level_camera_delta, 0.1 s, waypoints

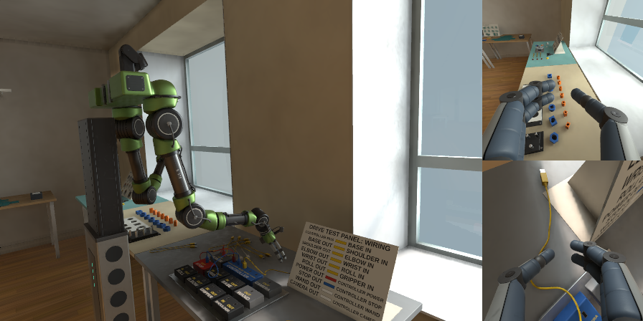R 164 636 1342, 47 85 -22, 6 -29 -96, 24, tips 0 -21 145, 12 20 146, -12 20 146. L -514 218 2029, -44 35 82, 89 8 45, 24, tips 0 21 145, 12 -19 146, -12 -20 147. Base. Camera 719, -1 11 99, 100 5 0

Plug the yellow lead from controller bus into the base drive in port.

R492507512517526519499t500500500i500500500m500501500 L499500500
